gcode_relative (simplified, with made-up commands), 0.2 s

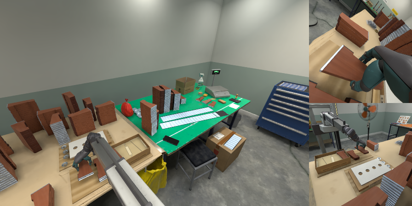R 761 78 98, -1 1 -100, 24 97 0, 59, tips 16 10 123, 24 84 123, 6 84 123, -8 28 66, -17 31 57. Base. Camera 19 107 904, 63 -62 -48, -70 -71 0

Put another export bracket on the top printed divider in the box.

G91 G1 X-3.8 Y-19.2 Z24.2 A-0.2 B-0.2 C-8.4 S44.1
